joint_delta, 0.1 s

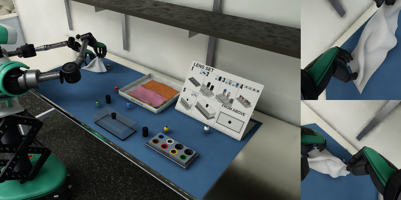R joints 102 42 -75 84 -111 68 -148, 668 -166 137, 10 6 -99, 98 18 11, 0, tips 16 39 125, 20 52 126, 4 51 126, -13 47 122, -28 49 109. L joints 87 12 -68 68 45 -73 44, 675 -15 31, 4 -2 -100, -99 16 -4, 44, tips 15 -16 124, 21 -76 125, 4 -75 125, -13 -76 122, -27 -78 109. Torso joints 207. Base. Camera -373 -1602 906, 62 56 -55, 67 -74 0

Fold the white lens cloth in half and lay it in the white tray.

Rt501522491i499488495m500494496r500500500l500500500 L495496498494496507501490t500490498i500506499m500503499r500507500l500507500
